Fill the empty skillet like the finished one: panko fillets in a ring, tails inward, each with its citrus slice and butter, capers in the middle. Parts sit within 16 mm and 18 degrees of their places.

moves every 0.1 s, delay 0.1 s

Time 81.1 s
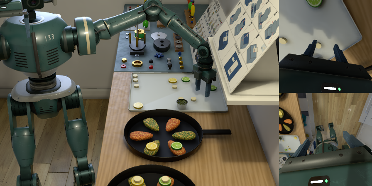C532 R389640557500600501403500476110e324607587 L572744638500600499553500415057e514657672

L531504545500503499500
L525504537500503500500
L520503530500503500500
L513502520
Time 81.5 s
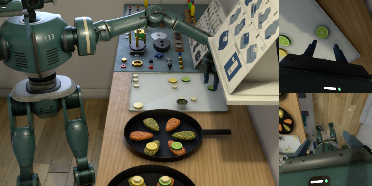C532 R389640557500600501403500476110e324607587 L585746658500600499549499413057e516666671

L509501512501502499500
L504501505
hold
L500500500
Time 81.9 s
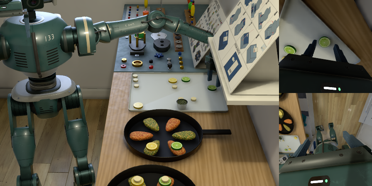C532 R389640557500600501403500476110e324607587 L588746663500600500547500412057e517669669

hold
L500501500
L498506500
L497511500
L497514500
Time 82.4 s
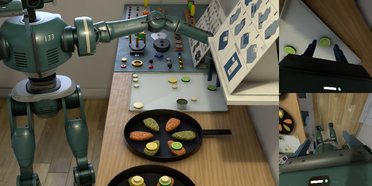C532 R389640557500600501403500476110e324607587 L588748663500600500547500412057e517669669

L499514500500500500497
L500511500500500500496
L500507500
L500504500
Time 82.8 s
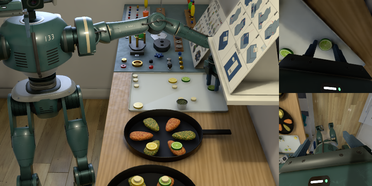C532 R389640557500600501403500476110e324607587 L588753663500600500547500412053e517671669

hold
hold
L500500500500500500497
hold
